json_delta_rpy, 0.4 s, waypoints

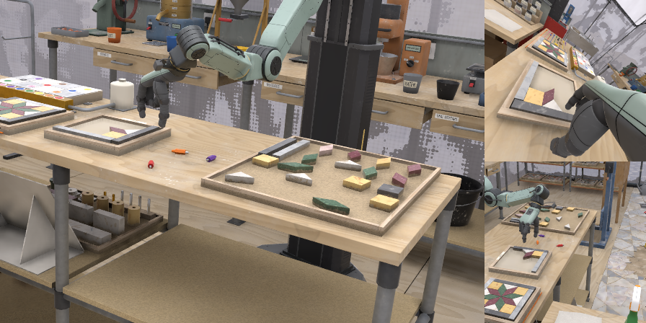R 707 -54 86, 1 -4 -100, -7 -100 4, 47, tips 20 13 149, 20 105 150, 8 53 90, -13 48 79. Base. Camera 1836 1289 535, -71 -63 -31, -68 73 8

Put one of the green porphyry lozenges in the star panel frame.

{"arm": {"position": {"x": -22.2, "y": 58.1, "z": 5.2}, "rotation": {"roll": 0.0, "pitch": 0.4, "yaw": 22.8}, "grip": 0.25, "thumb": {"thumb_x": 0.0, "thumb_y": 7.6, "thumb_z": 0.0}, "index": {"index_x": 0.0, "index_y": -18.2, "index_z": -0.1}, "middle": {"middle_x": 0.1, "middle_y": -0.3, "middle_z": 0.6}, "ring": {"ring_x": 0.0, "ring_y": 0.3, "ring_z": -0.3}}}
